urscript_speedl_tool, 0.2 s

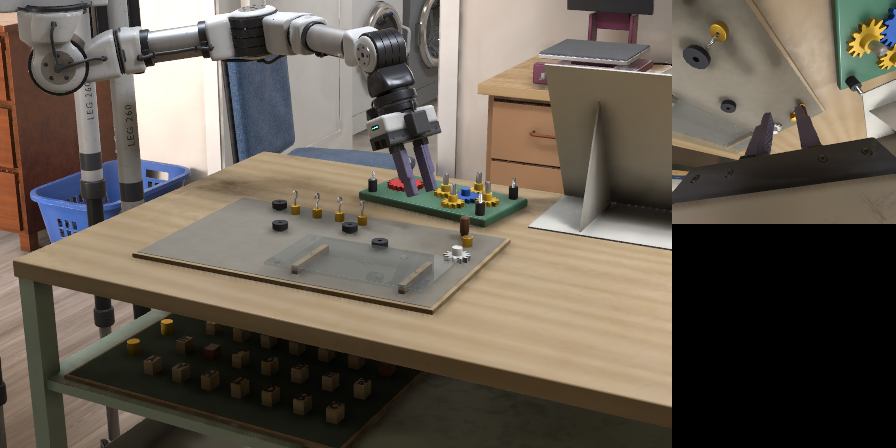R 130 518 1698, 27 91 -31, 77 -1 64, 31. Base. Camera 604, 0 32 95, 100 1 0

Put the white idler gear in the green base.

speedl(in_tool([-0.224, -0.095, 0.111, -0.01, -0.52, -0.10]), a=5)
rq_move(184)
set_base([0.000, 0.000, 0.00])
